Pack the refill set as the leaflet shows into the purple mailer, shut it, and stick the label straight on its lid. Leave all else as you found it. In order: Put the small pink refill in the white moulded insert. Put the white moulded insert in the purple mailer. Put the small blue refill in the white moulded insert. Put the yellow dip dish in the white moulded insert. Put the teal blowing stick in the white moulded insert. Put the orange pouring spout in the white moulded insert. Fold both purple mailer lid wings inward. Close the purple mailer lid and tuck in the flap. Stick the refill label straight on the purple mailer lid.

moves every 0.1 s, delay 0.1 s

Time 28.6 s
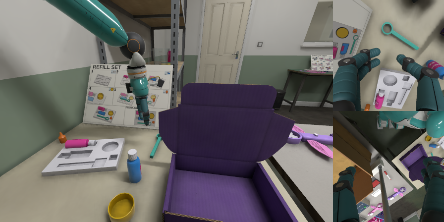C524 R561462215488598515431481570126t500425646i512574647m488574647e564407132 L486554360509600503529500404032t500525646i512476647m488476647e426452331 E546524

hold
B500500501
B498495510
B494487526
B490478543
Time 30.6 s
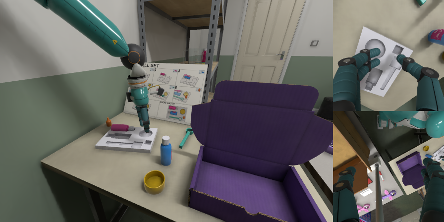C524 R561462215488598515431481570126t500425646i512574647m488574647e564407132 L485561359508600503529500404032t500525646i512476647m488476647e429455333 E546524

L500522498
L500520499
L501517500
L500510500500500500500
hold
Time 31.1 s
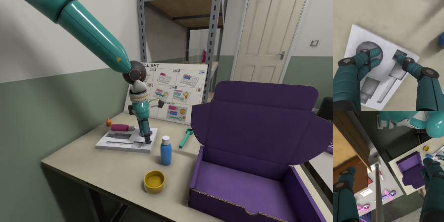C524 R561462215488598515431481570126t500425646i512574647m488574647e564407132 L485573359508600503529500404032t500525646i512476647m488476647e433461335 E546524

hold
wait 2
L500501500
L500502500
L500503500
L500503500
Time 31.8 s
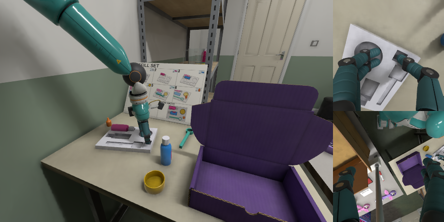C524 R561462215488598515431481570126t500425646i512574647m488574647e564407132 L485574358508600503529500404032t500525646i512476647m488476647e434461335 E546524

L500503500
L500502500
L500503500
hold
L500500500
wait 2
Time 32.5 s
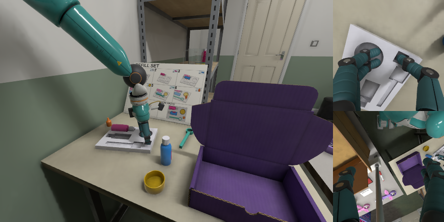C524 R561462215488598515431481570126t500425646i512574647m488574647e564407132 L485575359508600503529501404031t500525646i512476647m488476646e434462335 E546524

hold
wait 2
Lt500495500i500506500m500505500
hold
Lt500495500
Lt500495500i500506500m500505500
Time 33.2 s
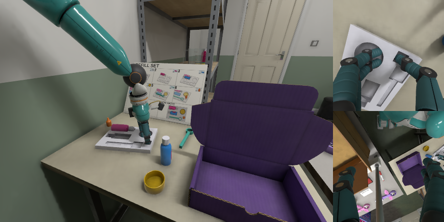C524 R561462215488598515431481570126t500425646i512574647m488574647e564407132 L485574359508600503529501404024t500521646i512481647m488479647e434462335 E546524

Lt500499500i500503500m500505500
Lt500495498i500504498m500503499
Lt500483492i500514494m500512495
Lt500471485i500522490m500520491
Lt500467482i500525488m500524489
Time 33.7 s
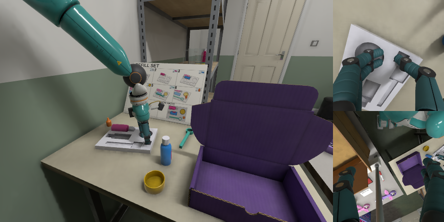C524 R561462215488598515431481570126t500425646i512574647m488574647e564407132 L485575359508600503529500404019t500519645i512483646m488482646e434462335 E546524

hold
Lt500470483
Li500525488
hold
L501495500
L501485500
